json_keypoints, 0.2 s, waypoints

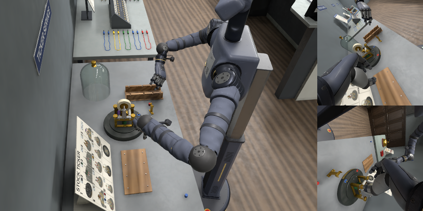R 376 -171 229, 49 31 -82, -53 85 0, 24, tips 15 20 125, 15 74 125, 7 44 74, -10 40 66, -21 40 59. L 394 214 242, 0 0 -100, -23 97 0, 15, tips 15 -25 124, 15 -68 126, 6 -43 74, -10 -40 66, -21 -39 60. Base. Camera 346 1100 1311, -1 -72 -70, -99 -7 8
{"right": {"points": [317.1, -207.4, 327.3, 387.6, -189.4, 229.3, 363.9, -151.8, 229.2], "thumb": [14.6, 19.6, 124.5], "index": [14.8, 74.4, 125.5], "middle": [6.6, 43.7, 73.8], "ring": [-9.8, 40.4, 65.9], "little": [-21.1, 39.6, 59.1]}, "left": {"points": [393.1, 214.3, 362.3, 389.6, 231.6, 242.4, 397.7, 197.3, 242.3], "thumb": [14.7, -25.4, 124.3], "index": [15.3, -67.9, 125.8], "middle": [6.4, -43.5, 74.3], "ring": [-9.8, -40.3, 65.9], "little": [-21.4, -39.0, 59.8]}, "base": [0.0, 0.0, 0.000]}

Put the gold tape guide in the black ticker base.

{"right": {"points": [317.1, -207.3, 281.1, 387.7, -189.3, 183.3, 364.1, -151.9, 183.1], "thumb": [14.5, 19.9, 124.5], "index": [14.8, 73.8, 125.4], "middle": [6.5, 43.1, 73.5], "ring": [-9.8, 40.7, 65.6], "little": [-20.8, 39.6, 59.1]}, "left": {"points": [393.3, 214.2, 362.4, 389.8, 231.5, 242.4, 397.8, 197.4, 242.4], "thumb": [14.9, -25.6, 124.3], "index": [15.2, -67.8, 125.8], "middle": [6.4, -43.5, 74.5], "ring": [-9.9, -40.2, 65.9], "little": [-21.6, -39.1, 59.4]}}
